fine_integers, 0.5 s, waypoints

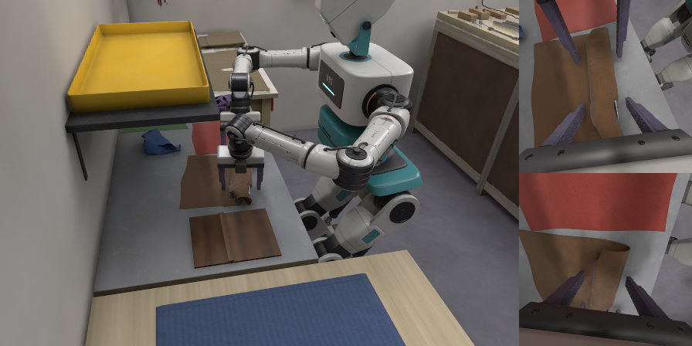R 452 48 23, 6 34 -94, -98 19 0, 96. L 475 175 23, -6 -34 -94, -98 19 0, 96. Base. Camera 657 1172 756, -19 -80 -56, -97 22 1
45246,4826,2297,-18147,22034,3245,9556,47545,17533,2283,18194,-22010,3230,9560,0,0,0

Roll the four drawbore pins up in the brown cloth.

45249,4825,1897,-18175,22018,3269,8556,47535,17525,1851,18203,-22006,3243,8560,-1,-2,-3
